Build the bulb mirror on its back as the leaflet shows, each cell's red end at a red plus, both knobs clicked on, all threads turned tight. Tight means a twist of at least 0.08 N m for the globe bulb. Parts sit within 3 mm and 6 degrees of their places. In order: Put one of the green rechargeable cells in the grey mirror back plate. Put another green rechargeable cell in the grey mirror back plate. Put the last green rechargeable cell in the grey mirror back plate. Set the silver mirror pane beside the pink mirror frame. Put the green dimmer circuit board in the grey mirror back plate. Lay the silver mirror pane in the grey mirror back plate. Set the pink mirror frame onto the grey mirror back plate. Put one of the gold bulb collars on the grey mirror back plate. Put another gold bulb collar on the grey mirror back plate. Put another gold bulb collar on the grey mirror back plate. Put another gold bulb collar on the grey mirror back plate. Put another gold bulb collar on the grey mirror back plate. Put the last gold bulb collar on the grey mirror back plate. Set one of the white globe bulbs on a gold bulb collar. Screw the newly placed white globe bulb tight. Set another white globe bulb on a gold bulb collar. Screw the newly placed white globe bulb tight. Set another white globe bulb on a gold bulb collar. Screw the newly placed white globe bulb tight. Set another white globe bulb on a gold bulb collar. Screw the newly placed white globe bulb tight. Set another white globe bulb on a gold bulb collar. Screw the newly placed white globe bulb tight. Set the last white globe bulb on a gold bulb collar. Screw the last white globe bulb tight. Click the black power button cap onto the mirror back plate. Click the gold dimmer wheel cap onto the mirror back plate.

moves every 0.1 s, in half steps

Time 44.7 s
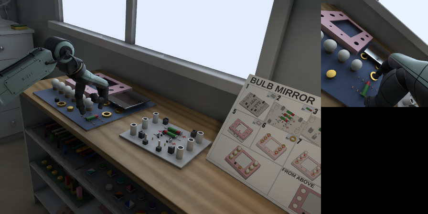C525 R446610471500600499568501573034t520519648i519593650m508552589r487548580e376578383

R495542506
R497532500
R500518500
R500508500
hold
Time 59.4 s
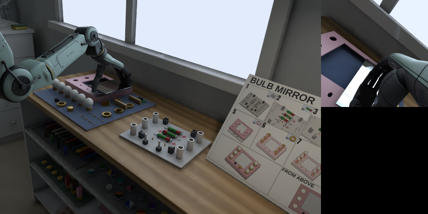C525 R451608527500600500569500573115t520475641i527636643m505636644r484636640e399571426

R412498558t498516505r501497501
R418502557502498501500
R424506552
R439512541
R456516529
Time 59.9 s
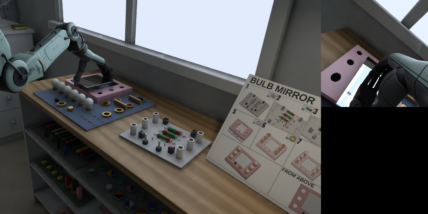C525 R430610542500600500568500573115t520475641i527636643m505636644r484636640e393568434

R477522515
R493522505
R501512498
hold
hold
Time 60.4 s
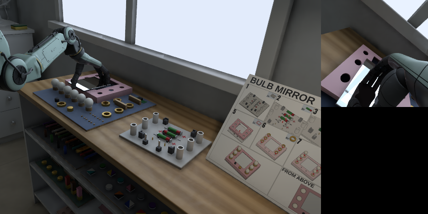C525 R427614544500600501568500573115t520475641i527636643m505636644r484636640e392568435

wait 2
R500502500t499514505i500492503m500495501r500498500
Rt499504501i500497501m500498500r500499500
Rt500500499i500501500m500501500r500501500
Rt500499499m500501499r500501500
Ri500500499m500501499r500501499
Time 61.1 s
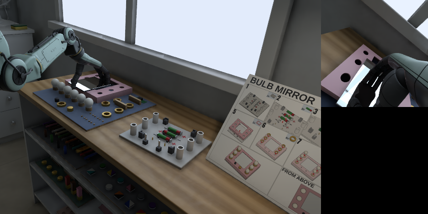C525 R427614544500600501568500573115t520474640i527639642m505637644r484637640e392568435

Rt500499500i500500499r500501499
Rt497497498i500502497m500503497r500503497
Rt500493496i500508494m500506495r500507494
Rt499492495i500507494m500507495r500507494
Rt501497498i500504497
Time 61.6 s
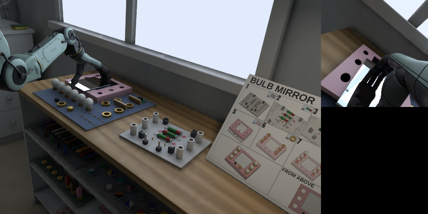C525 R427614544500600500568500573115t519467636i528644637m505643639r484643634e392568435

hold
hold
R500486500
R500472500
R500466500
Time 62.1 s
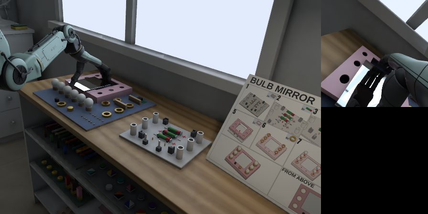C525 R427611544500600501568500573115t519467636i528645636m505645637r484645632e392568435

R500466500
R500478500
hold
hold
Ri500499500
Rt500502502i498497503m500491502r500498501
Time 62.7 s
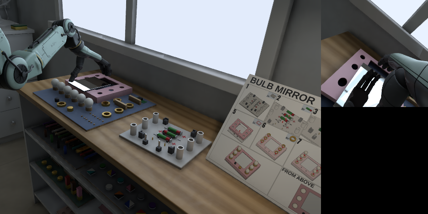C525 R427607544500600500568500573115t519467636i527644636m505645637r484645632e393568436

Rt503507505i496491507m500456502r499477506
Rt500514509i494485510m501422480r500427494
Rt499517509i494483509m502425458r502413465
Rt502513506m503455454r503435447
Rt501507503r503474459
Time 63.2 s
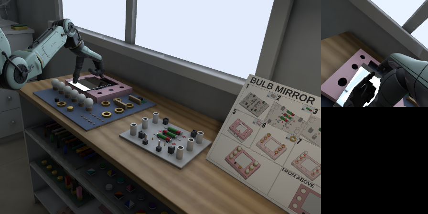C525 R427607544500600500568500573085t521486647i520626648m508555596r486551594e393568436

Rt500502501r501494482
Rm500499496r501499492
Rr500500494
hold
hold
hold
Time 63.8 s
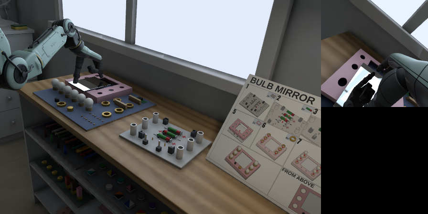C525 R427607544500600500568500573083t520486647i520625648m508553590r486548580e393568436

hold
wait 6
R516496493498490499500t500503501i500492502
R534492486498478496500t500506502i500488502
R545490482500472497500t500509501i500486501
R548488479500468497500t500511501i500489500
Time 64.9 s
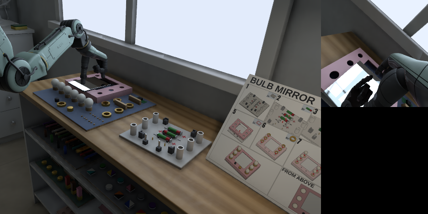C525 R434605541502600500555499584068t520494649i520611650m508553590r486548580e396568434

R549486478498466496500t500511500i500490500
R550488479498466496500t500510500i500490500
R550488479498468496500t500510500i500489500
R552486477500468497500t500510500i500489500
R552486477500466497500t500509500i500489500
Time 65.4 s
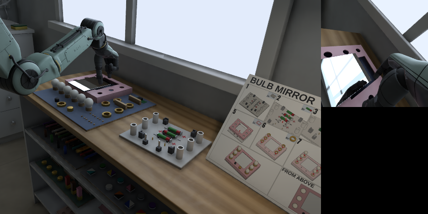C525 R449601535506600500524499597044t520511649i520594650m508553590r486548580e403568431

R550486479500466497500t500509500i500489500
R550486479501466496500t499509500i500489500
R552486477499466494500t500510500i500495500
R552486477498466496500t500510500i500496500
R550484479500466497500t500510500
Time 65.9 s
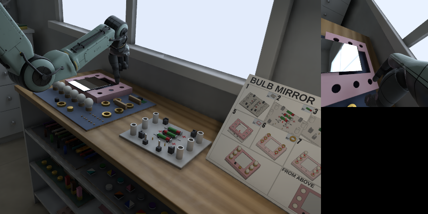C525 R463597529510599502491499600024t520525649i520583650m508553590r486548580e414565432

R549486478503468497500t500503499i501493499m500500499r500500499
R550486476503468497500i500499500m500499500
R552486477501466496500t500502500
R550486479501466496500t500503500m500500501
R550486479503466497500r500500501
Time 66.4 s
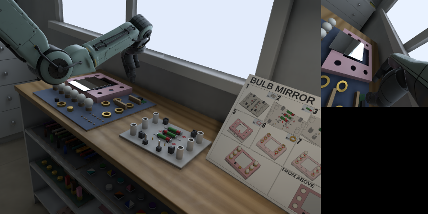C525 R477593523512599509459497591018t520530649i520581650m508552590r486548579e426559434

R552486477501466498500
R550484476501468498500
R550484476503468497500
R552486477503468497500
R546488481503470497500
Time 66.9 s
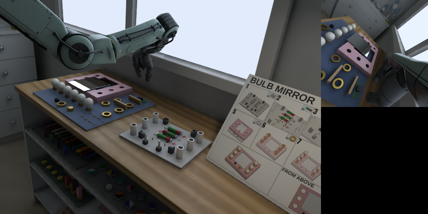C525 R492589517511598515432496573018t520530649i520581650m508552590r486548580e441547437

R527492489501482498500
R508498496
hold
hold
R500498500
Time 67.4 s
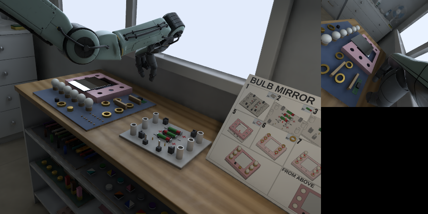C525 R494589516511598516428497570018t520530649i520581650m508552590r486548580e445543438

Re502508501
Re502514501
Re503520503
Re503518503
R500500500e503514503
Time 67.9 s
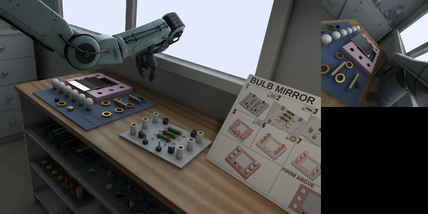C525 R494589516511598516428497570018t520530649i520581650m508552590r486548580e445547438

hold
hold
hold
hold
R492518507500496500500
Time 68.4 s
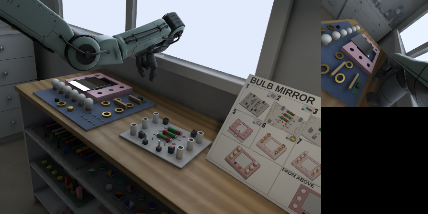C525 R494589516511598516428497569018t520530649i520581650m508552590r486548580e446548438

R483536515500494500500
R475548524500494500500
R473556527500494500500
R477564522501492498500
R485568516501492498500
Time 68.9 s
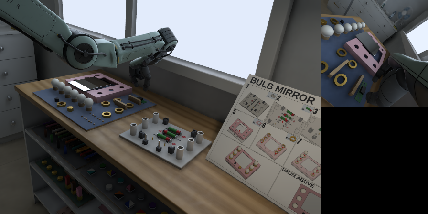C525 R487605522510598517423497564018t520530649i520581650m508552590r486548580e443548441

R492562509
R498552506500498500500
R500538503
R502524504
R502512501501500498500
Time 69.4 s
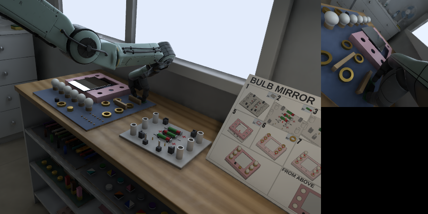C525 R487616523509598517422497563018t520530649i520581650m508552590r486548580e444545444

hold
hold
hold
Rt500501500i500497500
Rt500504500i500494500
hold
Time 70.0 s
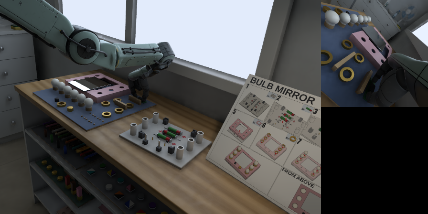C525 R487616523510598517422497563015t519531649i520579650m508552590r486548580e444545443

Rt500504500i501494500
Rt500504500i501494500
Rt500504500i501494500
Rt500504500i500500499
Rt500502499i500495498m500500499r500500499
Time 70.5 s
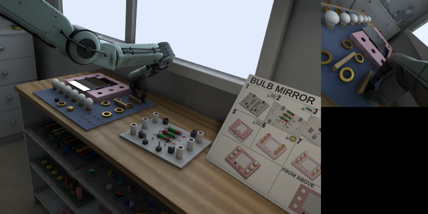C525 R487616523510598517422497563008t519536649i521573651m508552590r486548580e444545443

Rt501505499i501492498m500499496r500500496
hold
Rt501505499m500500496r500500496
Ri501494498m500500496r500500497
Rt501506498m500500496r500500497
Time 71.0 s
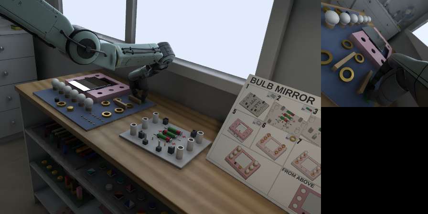C525 R487616523510598517422497563008t519535649i521572650m508552585r486549575e444545443

Rm500500496r500501497
hold
R500498500m500501497r500501498
R500484497
R499470492
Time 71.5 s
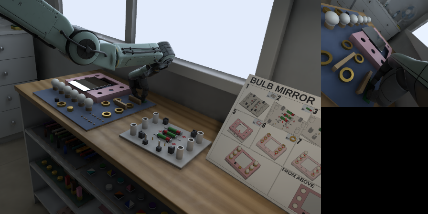C525 R487615523510598517422497563008t520535648i521572650m508553580r486550571e444546443

R502458478m500500499r500501499
R506454461
R515460437500498500500
R521470417
R526478405
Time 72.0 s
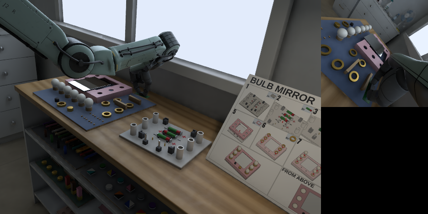C525 R490604509510598517422497562008t520535648i521572650m508553579r486551570e442554434

R528484399
R526490401499498502500
R524492404
R521496414
R518498430
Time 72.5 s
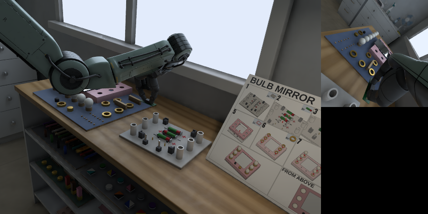C525 R496601483510598518421497562008t520535648i521572650m508553579r486551570e442560420

R511500460
hold
hold
hold
hold
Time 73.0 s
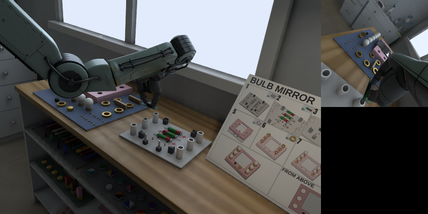C525 R498601478509598517421497562008t520535648i521572650m508553579r486551570e443560418

hold
Re500492500
R500502500e498484499
Re497478497
Re497474497
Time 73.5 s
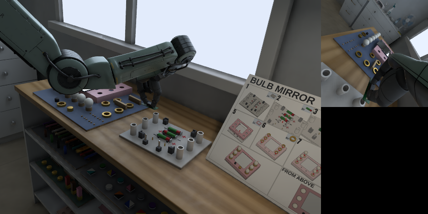C525 R498601478509598517421497562008t520535648i521572650m508553579r486551570e443557418

Re497470497
Re497466497
Re498464499
Re498462499
Re498462499
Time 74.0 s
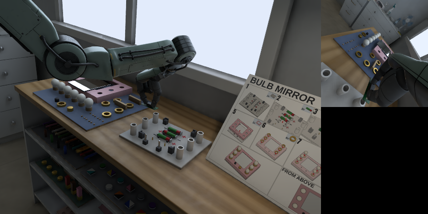C525 R498601478509598517421497562008t520535648i521572650m508553579r486551570e442547418

Re500464500
Re500466500
R500498500e500468500
Re502474501
Re502480501
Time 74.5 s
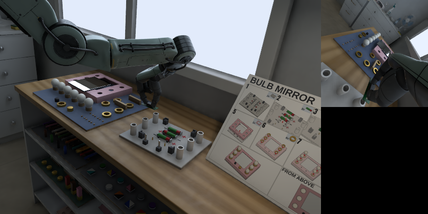C525 R498601477509598517421497562008t520535648i521572650m508553579r486551570e442538418

R500498500
hold
hold
hold
R507498469
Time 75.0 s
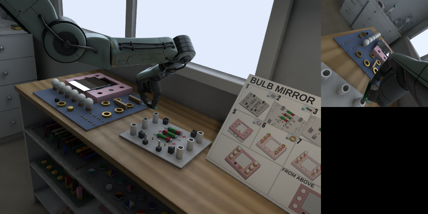C525 R498601477509598517421497562008t520535648i521572650m508553579r486551570e442537418

R516500436
R521502414
R523506405500498500500
R524510401
R525516402
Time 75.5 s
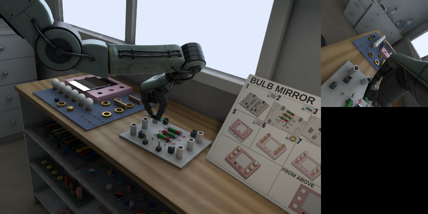C525 R504602454510598518421497561008t520535648i521572650m508553579r486551570e443539407

R524522414
R519528428497498500500
R510536456
R504536483
R503522497
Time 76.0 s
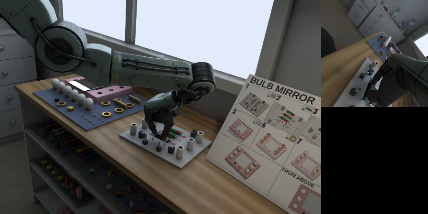C525 R508610438509598517420496560008t520535648i521572650m508553579r486551570e447537401

hold
hold
hold
R496504502500502500500
R495510503500504500500
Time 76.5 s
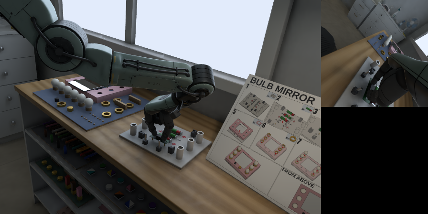C525 R508612438509598517421497561008t520535648i521572650m508553579r486551570e447537401

R496510505
R499508502501502498500
R500508500
R500508500
R500504500
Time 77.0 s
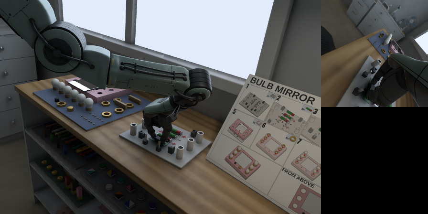C525 R507614439510598517422497562008t520535648i521572650m508553579r486551570e446537401

hold
hold
Rt500503499i500498499
Rt500501500i500499500
Rt500499500i500501500
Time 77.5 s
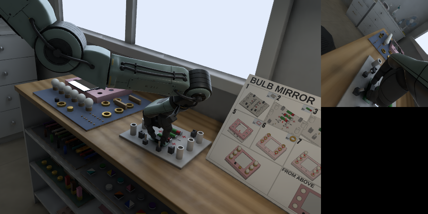C525 R507614439510598517422497562009t519535648i521572650m508553579r486551570e446537401

R500500500
Rt500499500i500501500
Rt500499500i500501500
Rt500497500i499503500
Ri499503500m500500501r500500501
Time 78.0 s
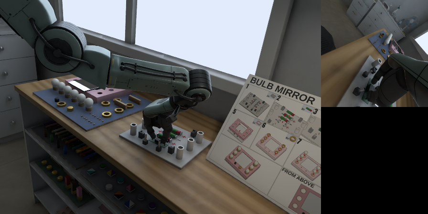C525 R507615439510598517422497562012t519533648i521574650m508553579r486551570e446537401

Rt500498500i499505500m500500502r500499504
hold
Rm500500503
R501500498i499503500
R503500497
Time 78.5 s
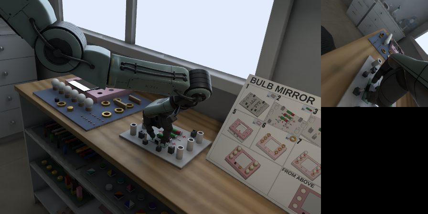C525 R507614438510598517422497562014t519533648i520578650m508553582r486550574e446537401

Rt501497501i500503500
Rt500497501
Rt500498501i500501500m500499507r500499505
Rt500502499i500495499m500499505r500499504
R502494501t500504499i500493499m499500500r500500499
R500482500m500500496
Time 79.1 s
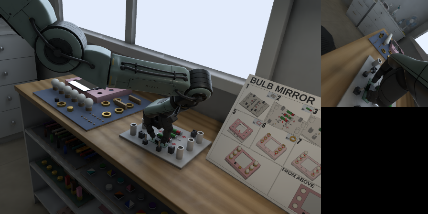C525 R508614438510598517422497562010t520535648i521576649m508552587r486549577e447537401

R500470500i500497500m500500496
R500466500t500497501i499505501m500499504r500499504
R499472502m500499504r500499505
hold
Rm500501502
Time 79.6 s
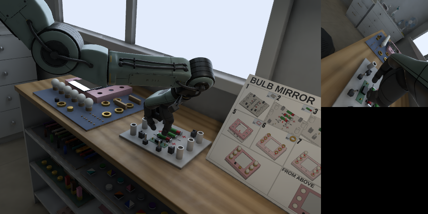C525 R507607438510598517422497562012t520534648i520579650m508551588r486548579e445538401

R500500500
hold
Rt500497501i500504500m500501502
Rt499481503i499521500m499506515r500500507
Rt497455498i498552490m497533539r498513533
Rt498440486i505561482m494577541r496557554
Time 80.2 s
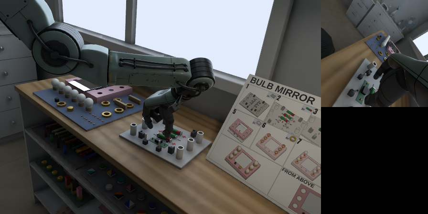C525 R507607438510598517422497562049t518514651i519603649m507560608r486549591e445538401

Rt502447480i507552477m497587523r495598536
Rt501467481i504523487m499565500r499586511
Rt501484486i504509493m502528493r502553488
Ri502504497m502513495r502518491
Ri502504497m501508496r501509494
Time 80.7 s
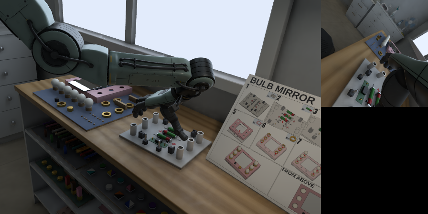C525 R507607438510598517422497562115t519457627i527653628m505650630r484652625e445538401

Rt501500500i501501500m500503500r500502500
R491500511500504500500t500504503i500496504m500496504r500497504
R479500526499512502500t500505504i500495505
R468498543499518502500t500505504i500495505m500494505r500494505
R459498554497524500500t500504505i500495505m500495505r500495505
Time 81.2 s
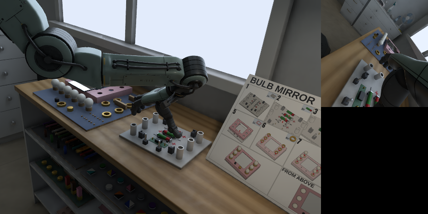C525 R504607444511598515427497569115t519461630i527650631m505649633r484651628e439542402

R450498565496530502500t500504505i500495504r500496504
R441498576497532503500t500504504i500499501m501500500
R439498579500534503500t500502501i500497501m500499500
R439500579500536503500t500499500i500499500
R439500582499536504500t500499500
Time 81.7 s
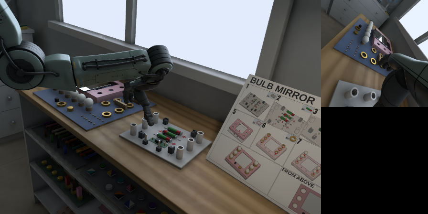C525 R488606464512599508453498588115t519465635i527645635m505646636r484647632e419552405

R439498582499534504500t500502500i500498501
R439498582500534503500t500503501i500498502m500499501
R437498581500536503500
R439498579500536503500
R440498580502534504500t500496498i500502499m500501500
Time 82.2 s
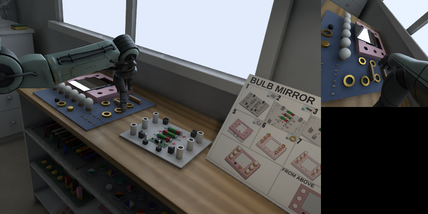C525 R470606487510599502486500599115t520468636i527643637m505645637r484647632e404556406

R440498580502534504500t500498499i500503498m500501499
R440498580502536504500t500498499
R439496582502536504500
R439498582500534503500
R440498580500534503500i500499500
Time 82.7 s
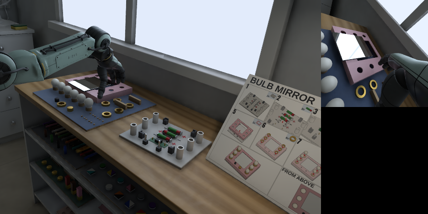C525 R453605509506600499521500598115t519465635i527646635m505646636r484647632e398557411

R440498580503536503500
R439498582505536504500
R440498580502534504500
R441496579502534504500
R443496577503534503500
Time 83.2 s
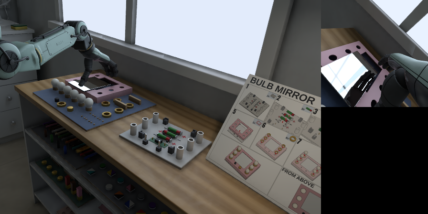C525 R436604531502600498553501585115t519465635i527645635m505646636r484647632e395554424

R449498567503530503500
R456498554503524503500
R472498534503514503500
R490498512
hold
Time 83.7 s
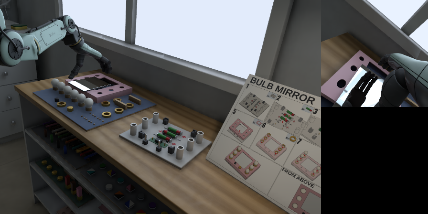C525 R427604544500600500568500573115t519465635i527645635m505646636r484647632e392549435

R501500498500500500500
hold
hold
R500512500
R498528499
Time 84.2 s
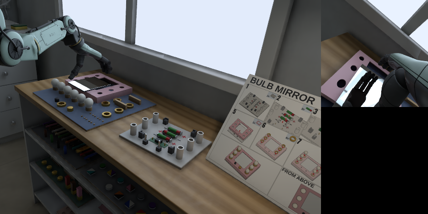C525 R427605544500600500568500573115t519465635i527645635m505646636r484647632e392549435

R500536497
R498538499
R500532500
R500524500
R501514498
